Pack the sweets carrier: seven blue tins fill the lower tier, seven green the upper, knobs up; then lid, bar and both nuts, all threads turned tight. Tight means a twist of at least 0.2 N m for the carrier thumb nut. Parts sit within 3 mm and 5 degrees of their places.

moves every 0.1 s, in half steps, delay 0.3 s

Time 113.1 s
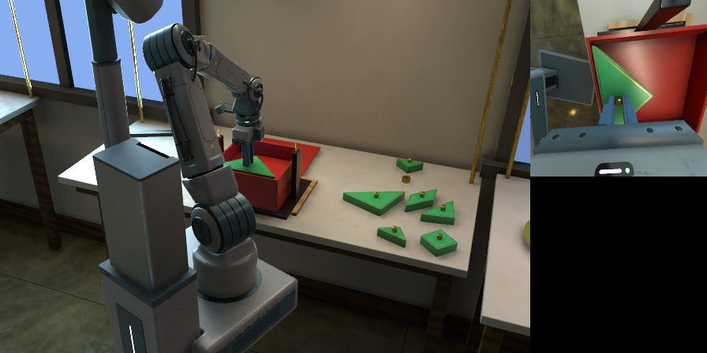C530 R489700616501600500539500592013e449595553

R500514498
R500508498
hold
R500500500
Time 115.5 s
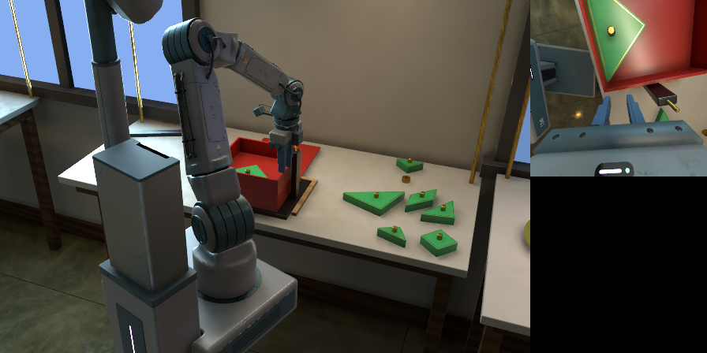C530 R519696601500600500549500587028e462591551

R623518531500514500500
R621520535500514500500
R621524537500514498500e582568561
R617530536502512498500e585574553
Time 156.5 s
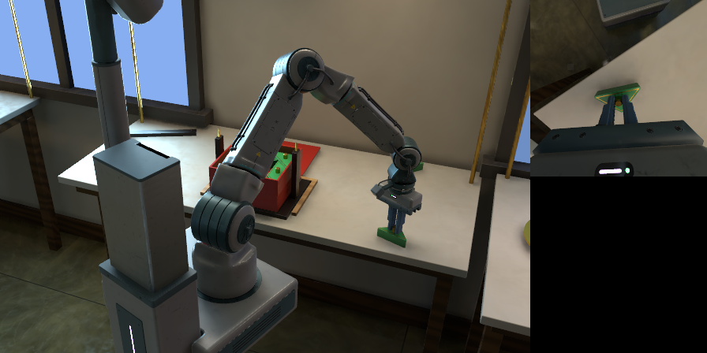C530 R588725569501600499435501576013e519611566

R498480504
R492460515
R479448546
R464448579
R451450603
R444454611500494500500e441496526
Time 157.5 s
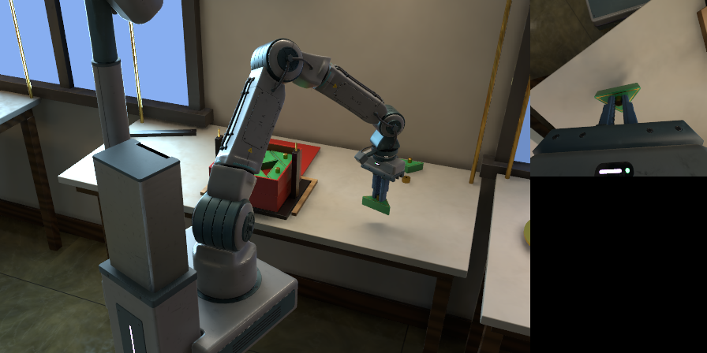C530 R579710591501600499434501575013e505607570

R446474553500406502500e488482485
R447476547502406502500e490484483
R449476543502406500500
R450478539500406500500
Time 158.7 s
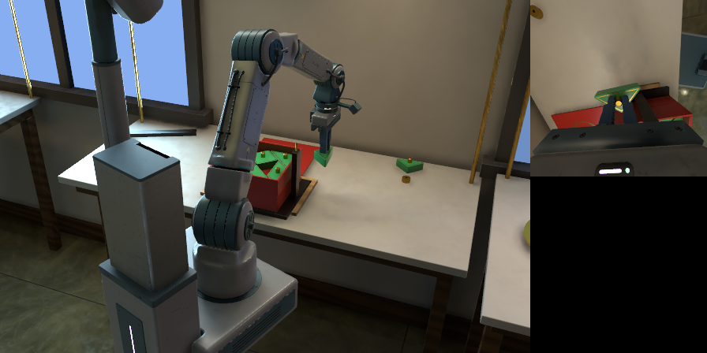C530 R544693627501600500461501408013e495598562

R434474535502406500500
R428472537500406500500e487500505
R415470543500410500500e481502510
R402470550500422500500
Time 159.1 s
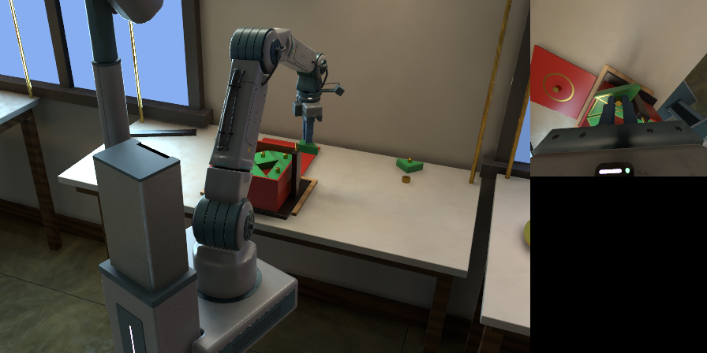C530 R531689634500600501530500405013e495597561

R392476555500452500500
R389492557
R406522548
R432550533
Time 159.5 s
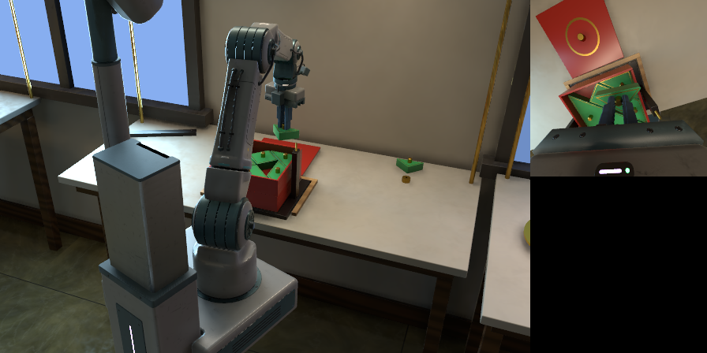C530 R513682644500600501583500444013e491597563

R464556518
R487546507
R500524500
hold
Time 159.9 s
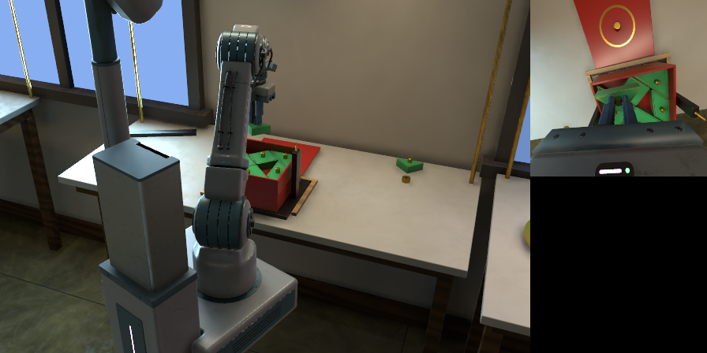C530 R493686655500600500587500450013e485602570

R500500498
hold
hold
R500504500
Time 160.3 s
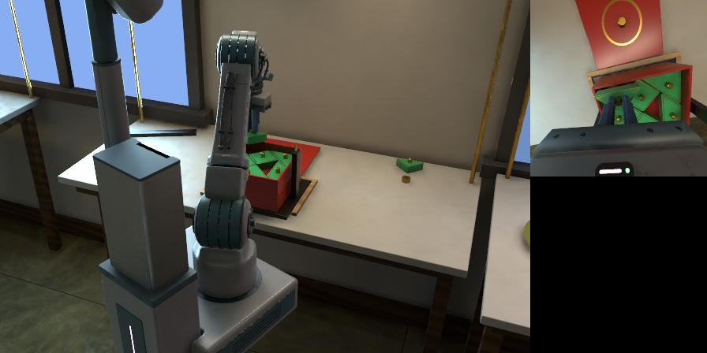C530 R491692656500600501586500450013e485604572

R500510500500498500500
R500522500
R500532500e493510509
R500534500
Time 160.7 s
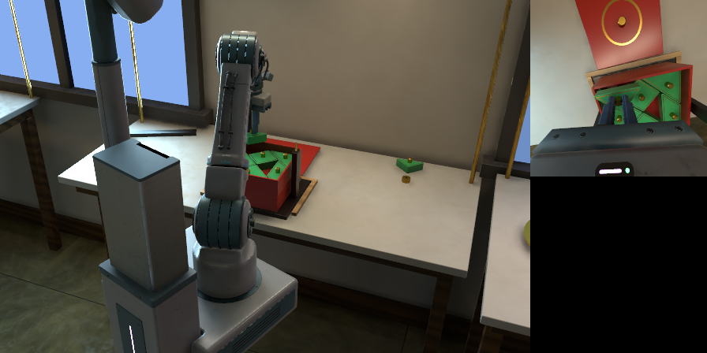C530 R491693655500600501586500450013e485604573

R500530500
R500526498
R500526498
R500524498
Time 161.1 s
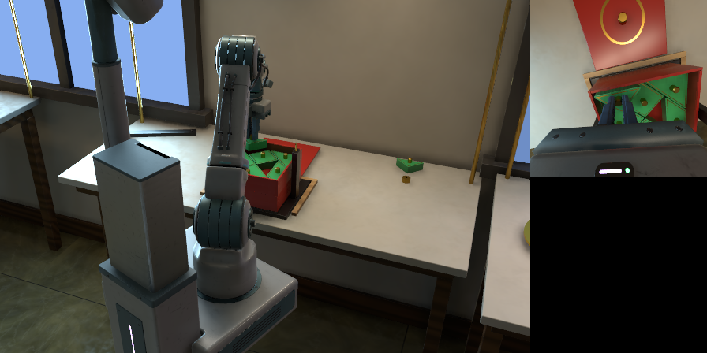C530 R491699656500600500587500450013e484606574

R502520498
R502514500
R500510500
hold
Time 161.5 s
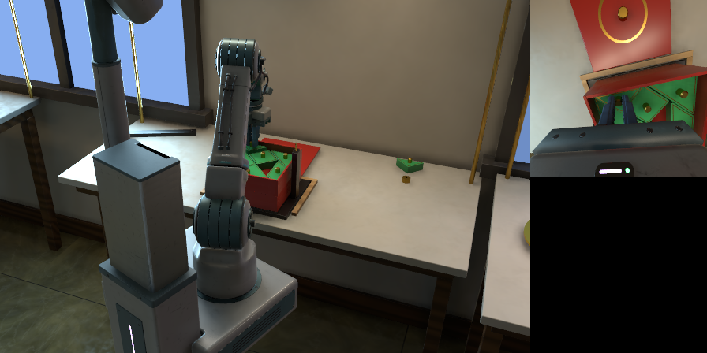C530 R491705655500600500587500450013e485607576

hold
R500502500500500500515
hold
R500500500
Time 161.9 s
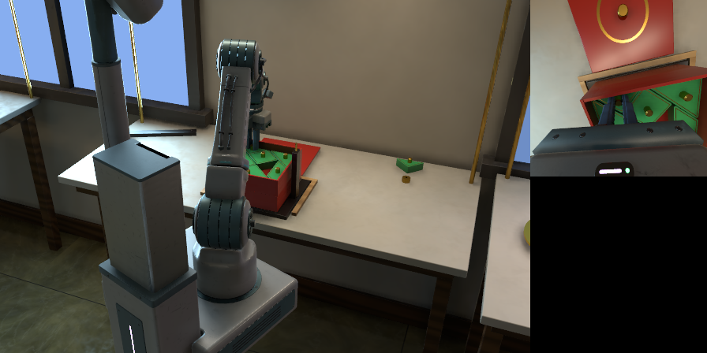C530 R492707655500600501587500450013e485608577

hold
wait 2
R500476498
R501452492
R500428466
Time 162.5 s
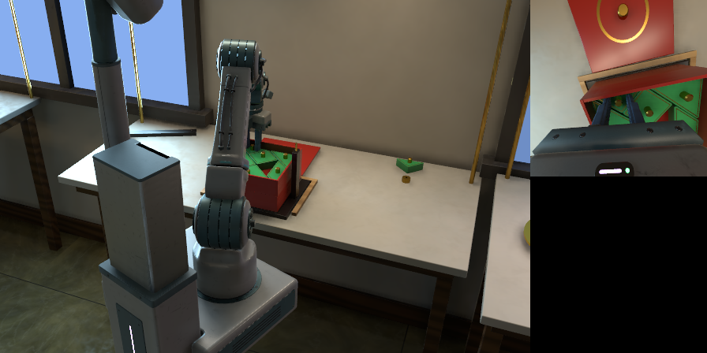C530 R492707655500600501587500450028e485608577

R497418437
R494426407
R492450387
R490470382498500500500
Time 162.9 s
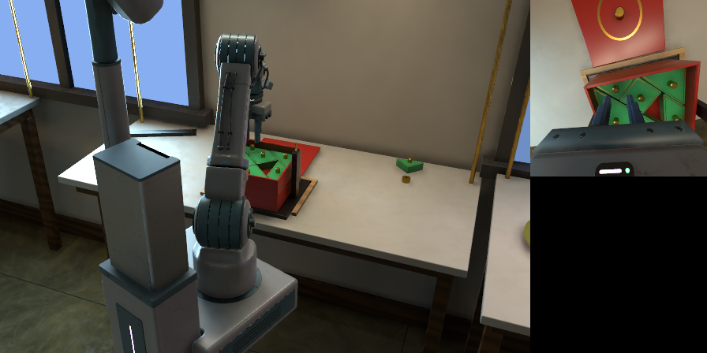C530 R491696650500600501587500450028e485603571

R491484392
R494502425
R496514457
R498514482
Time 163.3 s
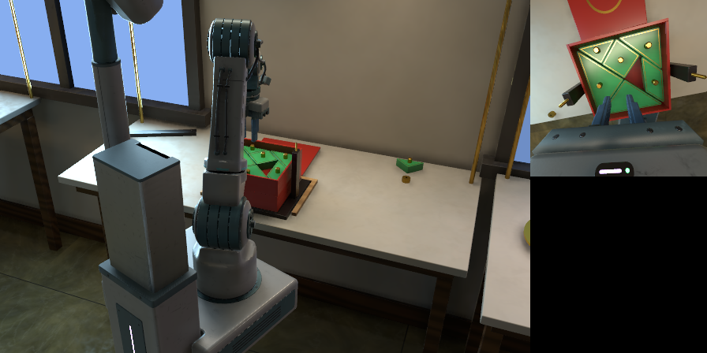C530 R489686627500600501587500450028e483589550

hold
hold
hold
hold
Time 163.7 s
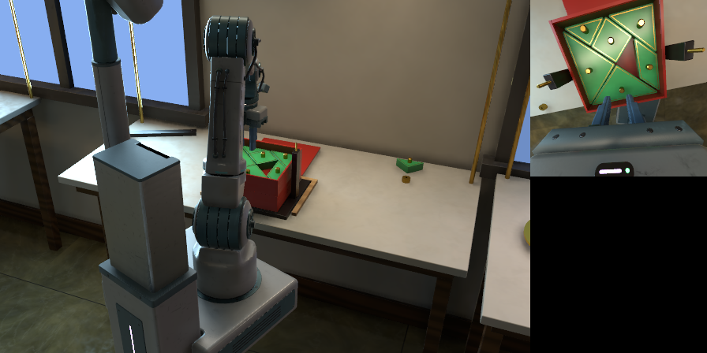C530 R488688618500600500587500450028e482586542

B500500504
B500500510
B501500518
B501500526
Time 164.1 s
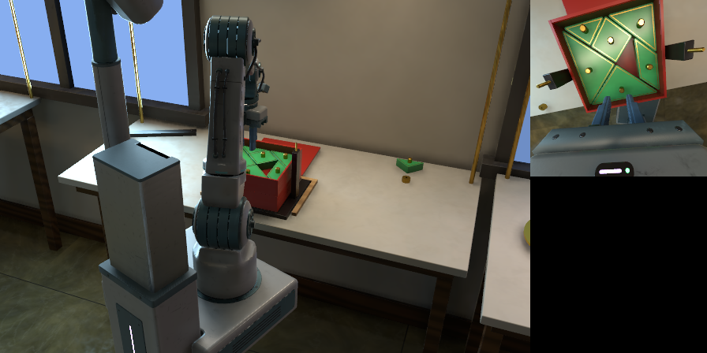C530 R488688619500600500587500450028e482586542

B502500533
B502500539
B502500544
R498500500 B502500550
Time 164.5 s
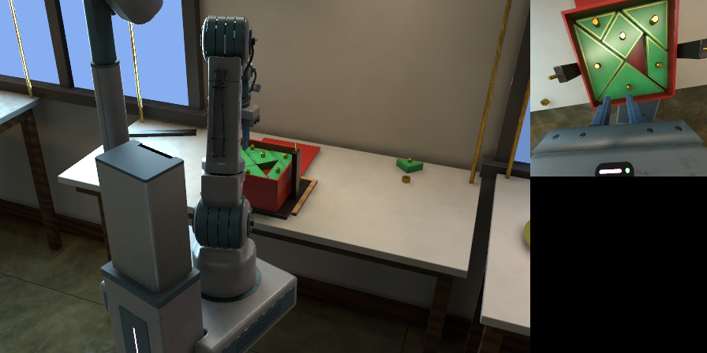C530 R481688620500600500590500456028e480586543

B503500556
B503500562
B503500566
B503500570
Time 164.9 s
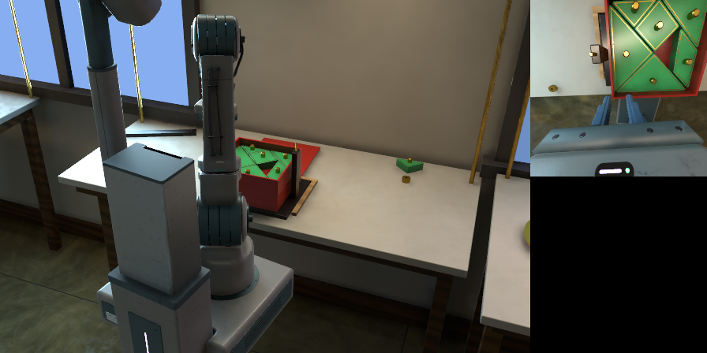C530 R464688621500600500595500468028e475586545

B503500574
B503500578
B504500581
B504500583
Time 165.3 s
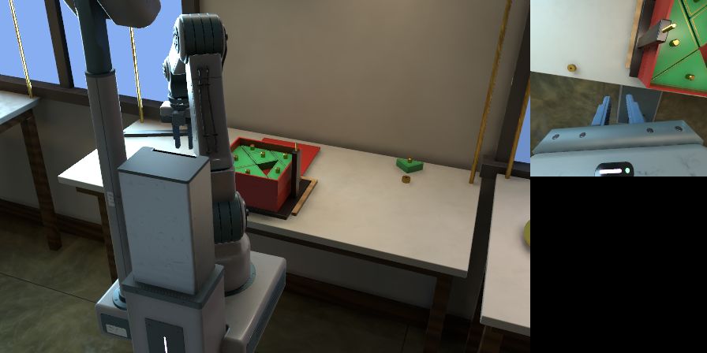C530 R440688619500600500599500488028e466586546

R500500500 B504500585
B504500586
B504500586
R500500500 B504501585
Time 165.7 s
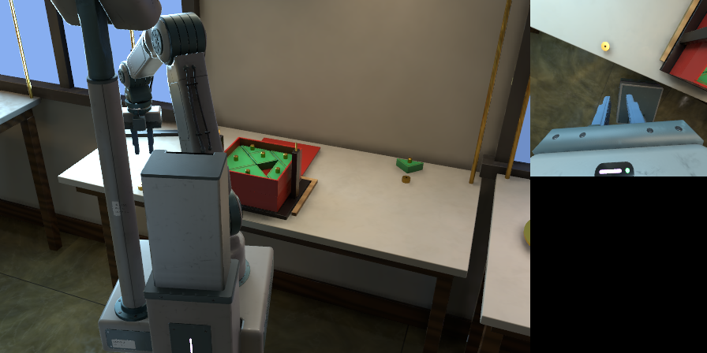C530 R413688610500600500599500512028e455586546

B504501584
B504501583
B503501580
B503501577
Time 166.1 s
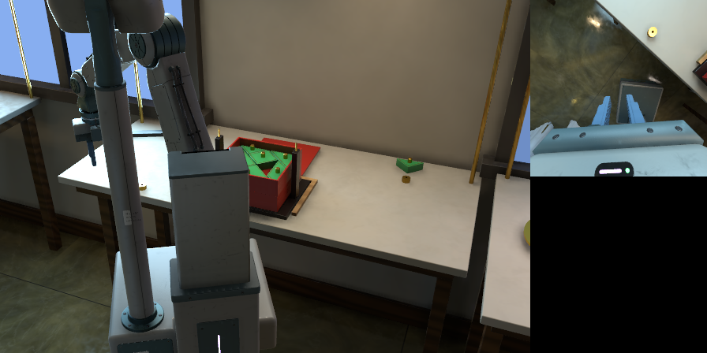C530 R387688594500600500593500537028e445586542

B503501574
B504501570
B503500565
B503500560
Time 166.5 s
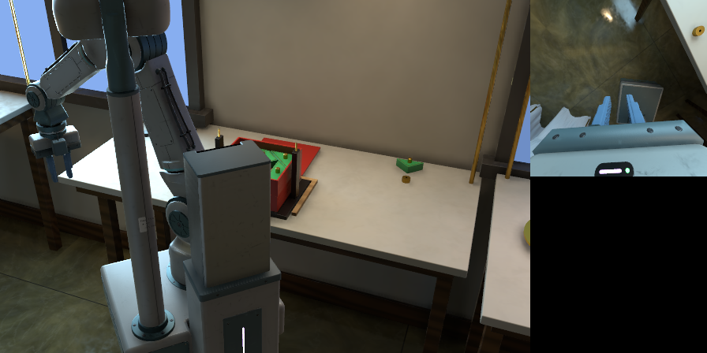C530 R367688573500600500581500558028e435586537

B502500555
R500500502 B502500549
B502500542
B502500536
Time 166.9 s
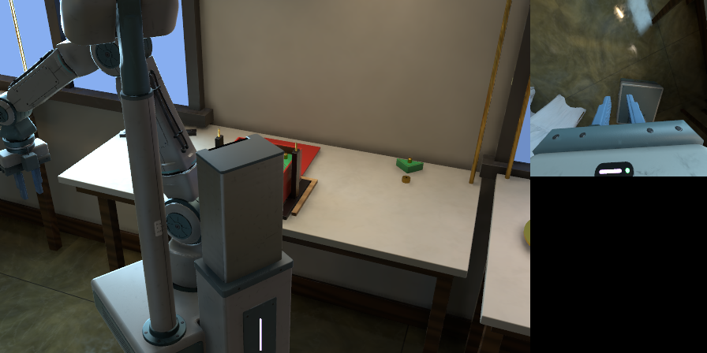C530 R355688554500600500569500573028e429586531

B501500530
R502500500 B501500523
B501500516
R500500504 B500500509
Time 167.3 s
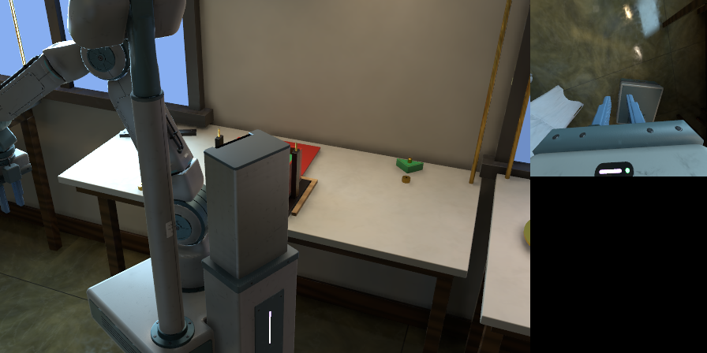C530 R349688540500600500559500581028e425586526

B503500503
B515500500
B531500499
B540500498
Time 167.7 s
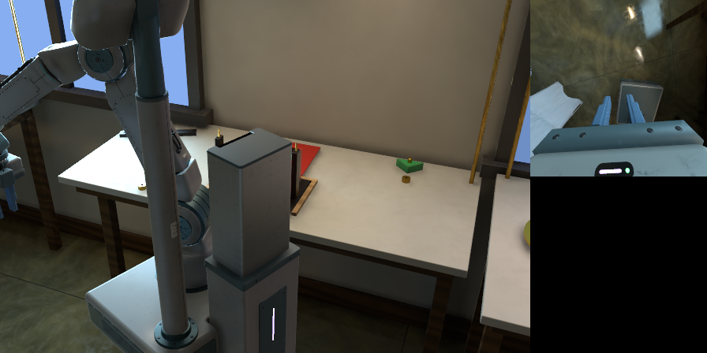C530 R348688536500600500556500583028e424586524

B539500498
R502498498 B527500498
hold
B502500495
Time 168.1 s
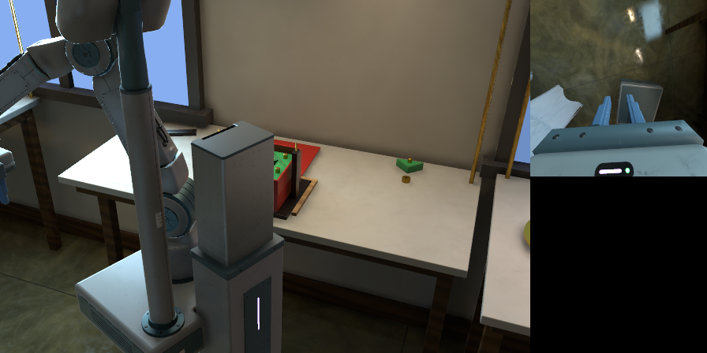C530 R338688545500600500555500583028e416586532

B501500488
B503500478
B505500469
R502500502 B507500462
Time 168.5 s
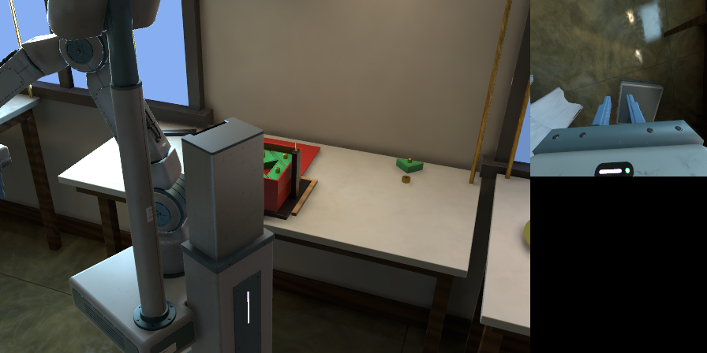C530 R336687549500600500556500583028e411586537

B509500455
B510500448
B511500442
B513499436
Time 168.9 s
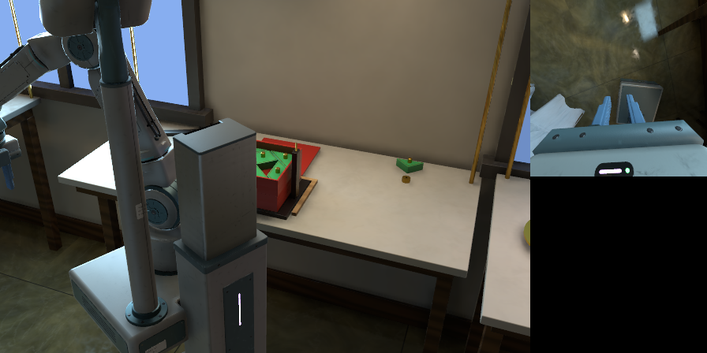C530 R337688563500600500564500577028e412586542

B514499430
R500500502 B514499425
B514499422
R502498500 B515499419
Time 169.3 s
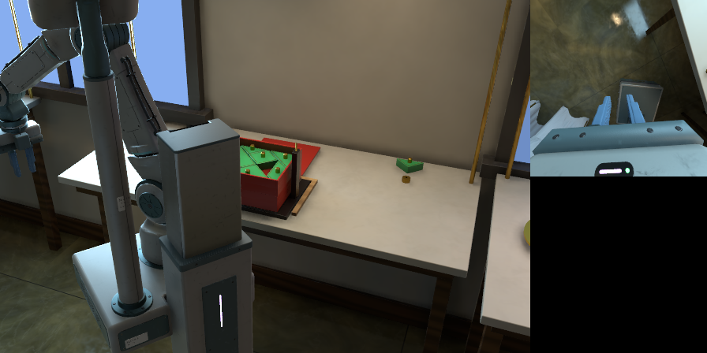C530 R343688587500600500577500564028e413586553

B516499417
B516499415
B516499414
B516499415
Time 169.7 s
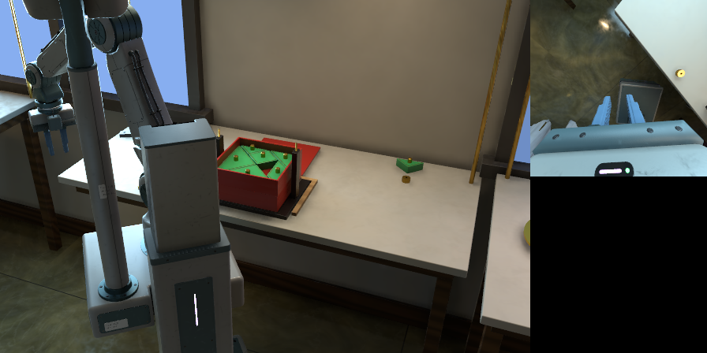C530 R358688616500600500589500545028e418586566

B516499416
B516499418
B515499421
B514499425
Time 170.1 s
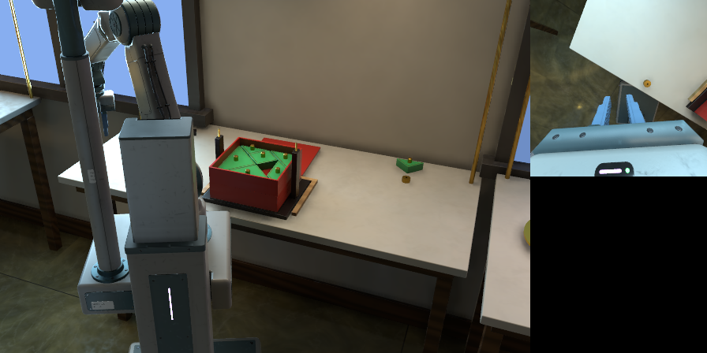C530 R381688642500600500598500521028e426586579

R500500500 B514499429
B513499435
B511499441
B510499447
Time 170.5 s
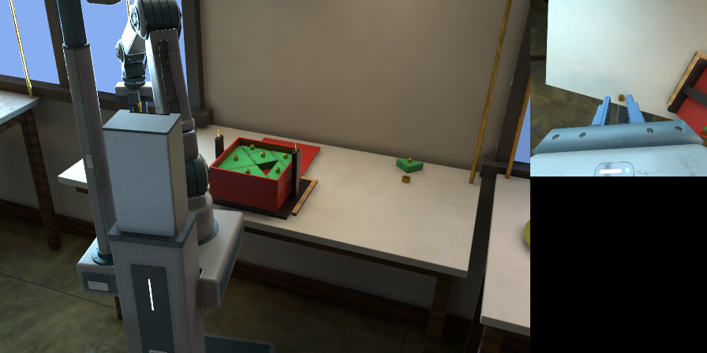C530 R407688661500600500600500498028e437586589

B509499455
B508499463
R498500498 B506500470
B504500478
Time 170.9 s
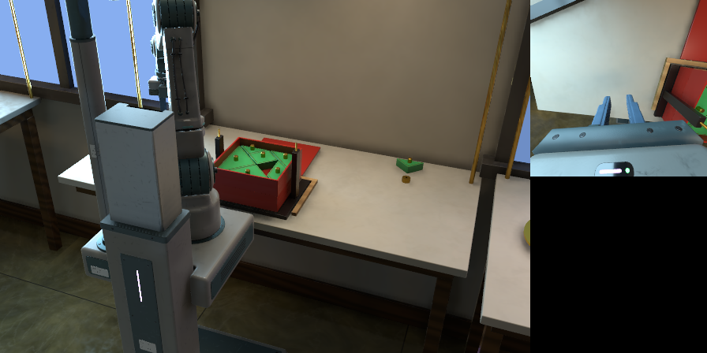C530 R429688670500600500598500481028e447586595

B502500486
R498498500
hold
hold
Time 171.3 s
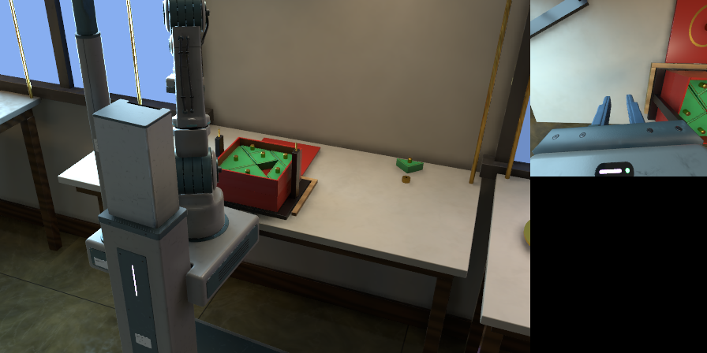C530 R440688674500600500596500473028e452586598

hold
R504484500 B500500500
R514470499500502500500
R547474497498514500500
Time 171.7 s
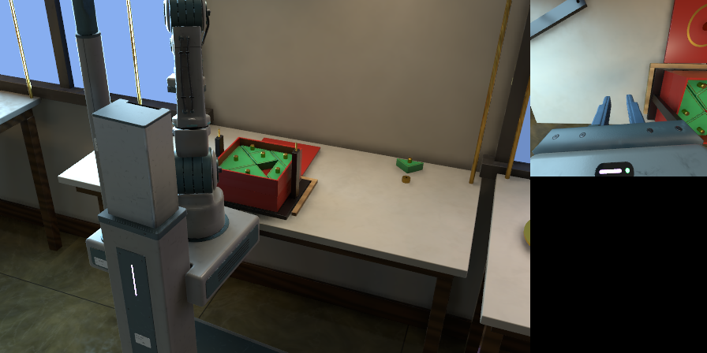C530 R440688674500600500596500472028e453586598

R583490497498526502500
R611504496496542504500
R625512495494554503500
R629520496494564503500
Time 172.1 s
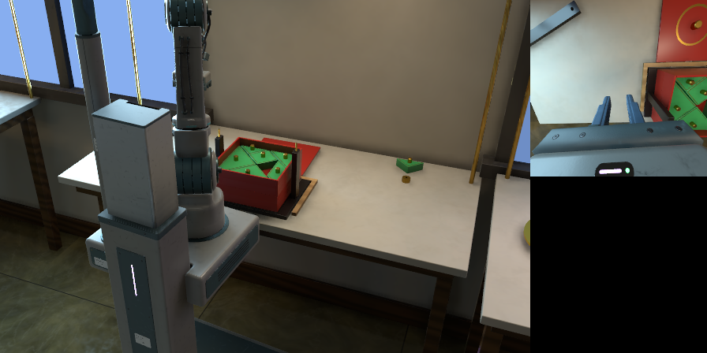C530 R447683673500600500594500466028e454585595

R631522496494572503500
R629522494495578506500
R629522496495582508500
R629522498497586508500
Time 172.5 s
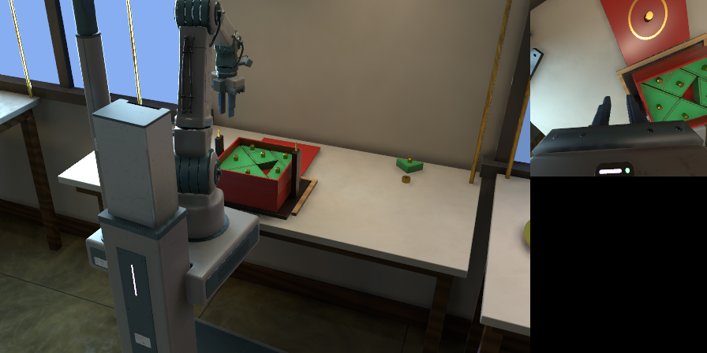C530 R474686672496600496571500430028e460585597

R627524499497588510500e542524539
R625522499499590510500e542528539
R623522501501590508500
R623520499503590508500
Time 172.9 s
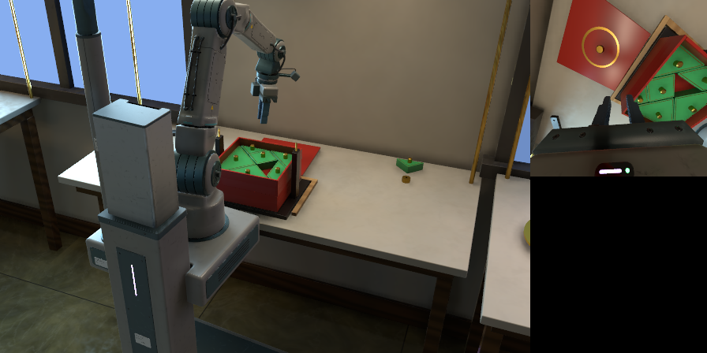C530 R502691671488599499515500401028e469589604

R625520499505590509500
R625522501507592507500
R626522503508592505500
R631522502510590505500e550538525
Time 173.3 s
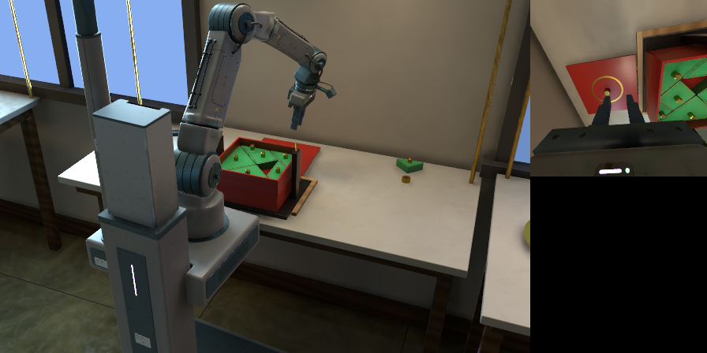C530 R529696670483598510449500414028e480596612

R633522502510590503500
R635522500510588501500
R637522498510584499500
R639522499510580499500
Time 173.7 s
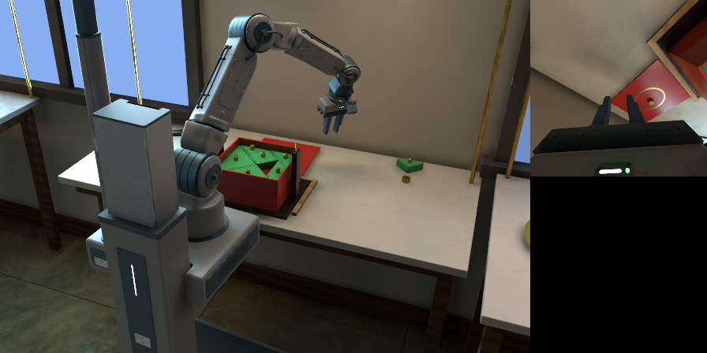C530 R557700670491596525406500466028e492603617

R637522498508576497500
R637524498507568495500e554578526
R633526498507562495500e558588522
R619528496507550495500e559588512
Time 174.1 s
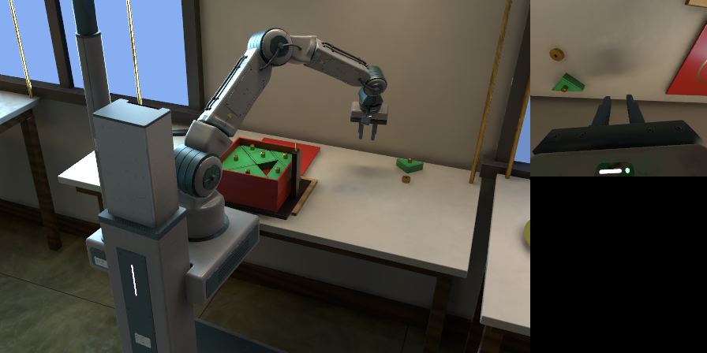C530 R587705669509594532404500528028e503615621

R599528496504538496500
R562530501502522496500
R528528503
R508516503
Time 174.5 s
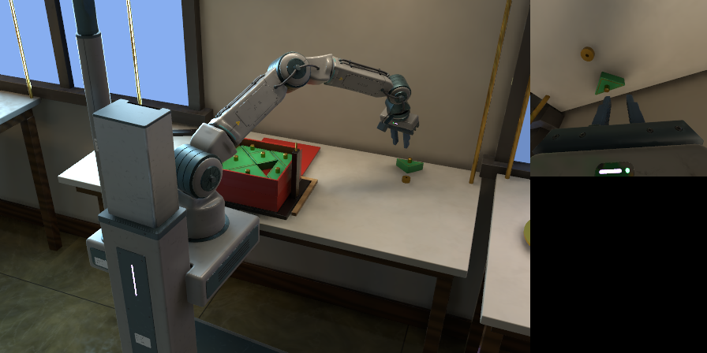C530 R614711667525593528424500565028e516633625

hold
hold
hold
hold
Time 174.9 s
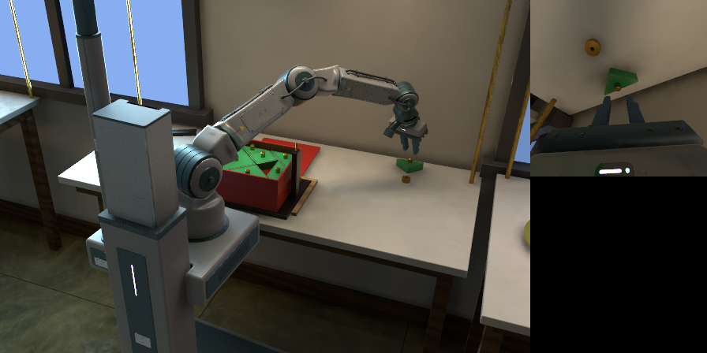C530 R621716667528592527429501570028e522642625

hold
R500514498
R500526496
R502536498
R500534498
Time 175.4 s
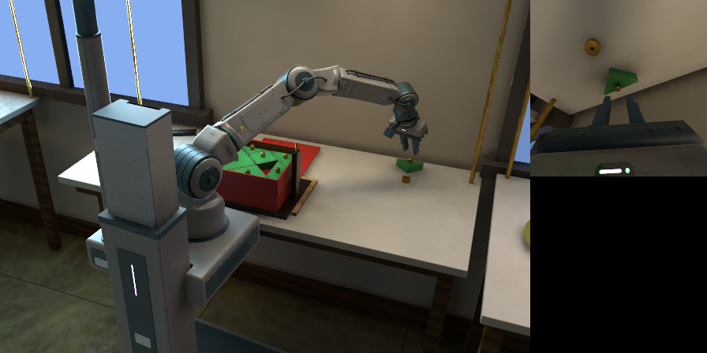C530 R621716667528592527429501570028e522642625

R500526500
R500514500
hold
R498502500
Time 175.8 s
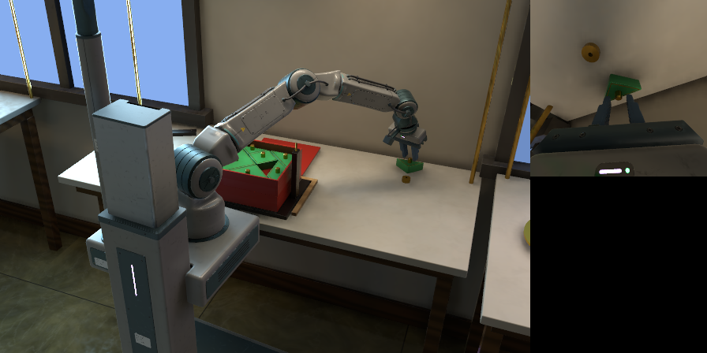C530 R621722667528592527428501570028e523645625

hold
hold
R500500500500500502472
hold
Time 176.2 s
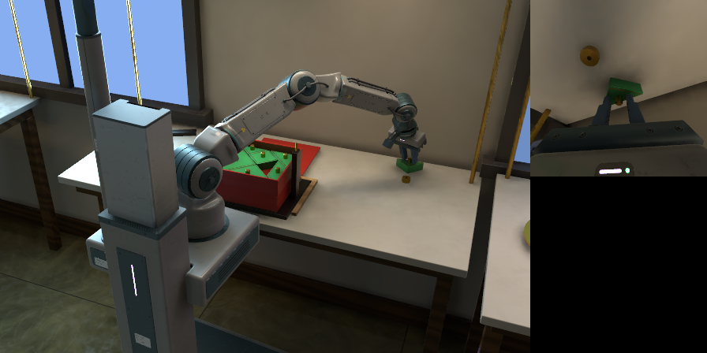C530 R621724667528592527428501570028e523646625

hold
hold
hold
hold
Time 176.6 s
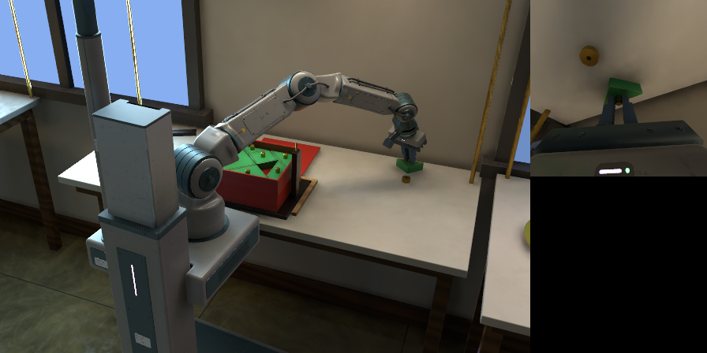C530 R621724667527592527428501570013e524646625

R496474500500502500500
R486446501500504500500
R452424497500514500500
R416420493500526500500e404400530
R388428492500534500500e376398535
R374446489498542500500
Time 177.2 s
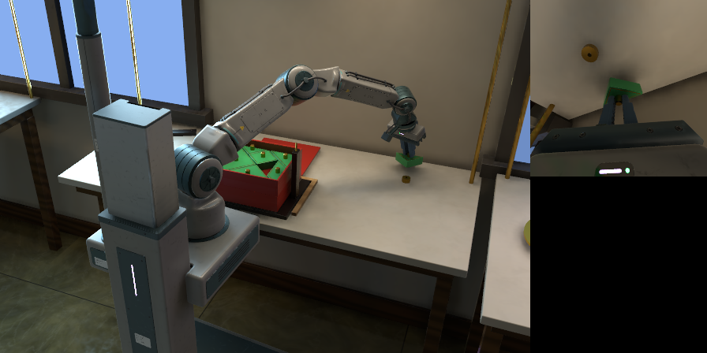C530 R618717667528592527430500572013e522642625

R367460486498548502500
R363464485498552502500
R365466484498556502500e351470524
R365468482500558500500e349488522
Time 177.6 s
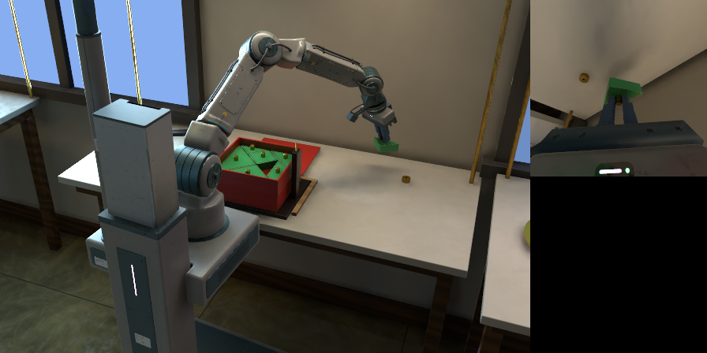C530 R594703665535592519452500588013e497621632

R364468478500558500500e350498514
R362466469498560502500e352508507
R365466460498560502500e359516499
R368468452498558500500
